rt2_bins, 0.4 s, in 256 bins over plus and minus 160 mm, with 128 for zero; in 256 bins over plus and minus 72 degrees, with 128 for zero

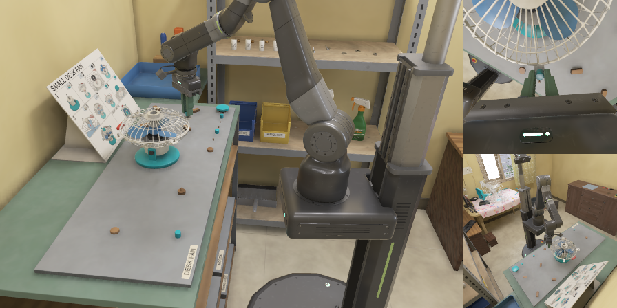R 476 -276 1002, 0 0 -100, 59 -80 0, 15. Base. Camera 338 989 1578, -1 -86 -51, -100 0 1

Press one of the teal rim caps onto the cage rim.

0 127 128 121 128 128 128 255 128 128 128
